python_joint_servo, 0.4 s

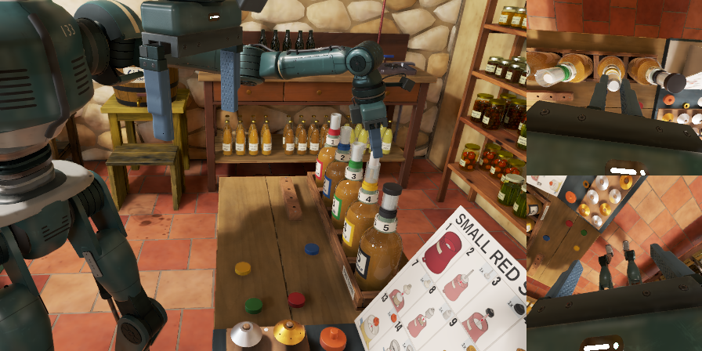R joints 117 13 -97 61 -66 102 -130, 526 -69 507, 0 0 -100, 0 -100 0, 110. L joints 73 45 -55 59 59 -90 32, 618 438 304, 23 12 -96, 43 -90 -1, 21. Torso joints 450. Base. Camera 813 -419 655, -44 77 -45, 86 51 3
right.servo_j([2.050, 0.226, -1.691, 1.073, -1.152, 1.783, -2.277])
right.gripper.move(0.110)
left.servo_j([1.275, 0.779, -0.968, 1.025, 1.025, -1.567, 0.566])
left.gripper.move(0.021)
torso.move(0.450)
base.move(0.000, 0.000, 0.000)

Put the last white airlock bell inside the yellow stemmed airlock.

left.servo_j([1.237, 0.777, -0.966, 1.023, 1.019, -1.529, 0.570])
left.gripper.move(0.019)
